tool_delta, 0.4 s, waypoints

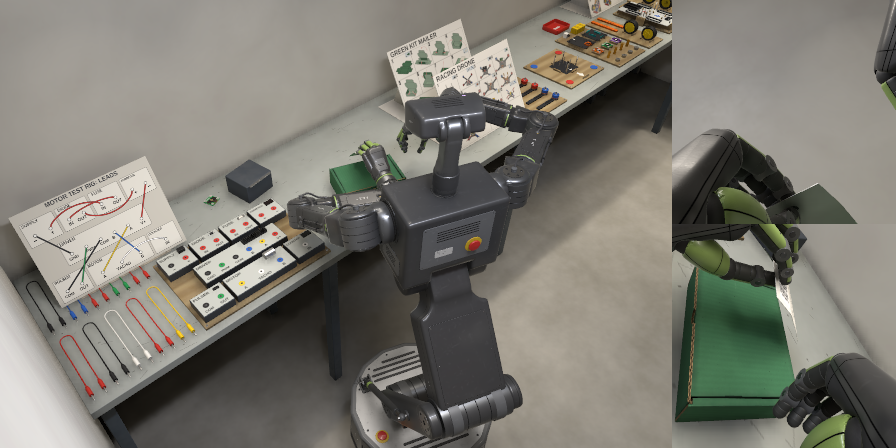R 224 1227 1633, 1 100 -1, -97 1 23, 33, tips 15 24 124, 21 71 125, 4 72 125, -12 73 122, -27 75 109. L 72 1195 1582, -36 38 85, 15 93 -35, 0, tips 15 -45 122, 20 -55 124, 4 -58 124, -12 -56 121, -27 -57 109. Base. Camera 2212, -2 69 72, 100 3 0

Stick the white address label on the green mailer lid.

R503558499500500469498t501502500i500498500m500500500r500499500l500498500 L500511504t501493497i500507497m500502499r500500500l500500500 B500500500
